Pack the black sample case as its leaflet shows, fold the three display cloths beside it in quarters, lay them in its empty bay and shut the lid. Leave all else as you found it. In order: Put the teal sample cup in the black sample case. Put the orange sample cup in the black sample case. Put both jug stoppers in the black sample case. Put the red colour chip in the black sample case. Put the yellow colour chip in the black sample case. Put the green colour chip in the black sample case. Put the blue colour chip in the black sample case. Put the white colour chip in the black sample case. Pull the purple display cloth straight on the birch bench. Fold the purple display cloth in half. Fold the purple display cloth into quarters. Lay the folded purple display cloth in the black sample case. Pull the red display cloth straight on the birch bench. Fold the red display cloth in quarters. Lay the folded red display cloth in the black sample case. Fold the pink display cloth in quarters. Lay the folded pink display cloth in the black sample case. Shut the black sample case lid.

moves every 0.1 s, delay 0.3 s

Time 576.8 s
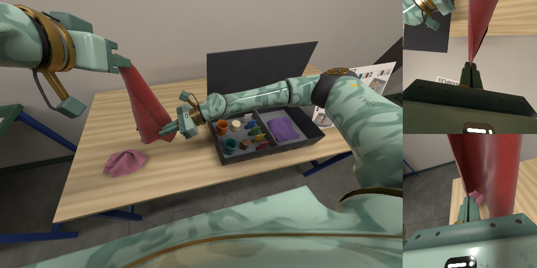C555 R465597319409538481479500598002e582552319 L458541328520558579403500525002e384498251 E486555

R509496500501500496500 L498503497495489499500
R511496500501499496500 L498503496494488499500
R512495500501499495500 L498504496493487499500
R513495500501500494500 L498504496493485499500
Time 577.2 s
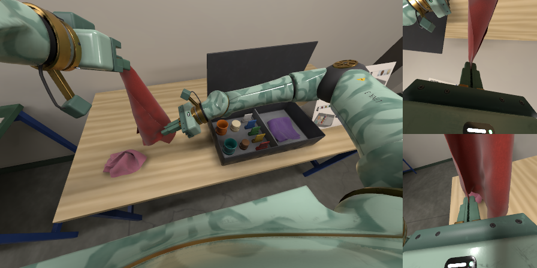C555 R468596319411542482480500598002e583546320 L457542327512562577401502513002e387494253 E486555

R513495501501500494500 L497504495493485499500
R513495501501500494500 L497504494492485499500
R512495501502500494500 L497504495492485499500
R513494500502500494500 L498504495493485500500
